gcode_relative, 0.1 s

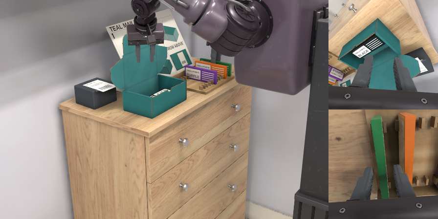R 594 -553 1024, 10 0 -100, -1 100 0, 32. L 500 33 1200, 30 -29 -91, 70 71 0, 32. Base. Camera -451 1144 1647, 57 -72 -40, -79 -61 -2

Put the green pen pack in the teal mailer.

T1 G91 G1 X0.5 Y-0.5 Z-2.1
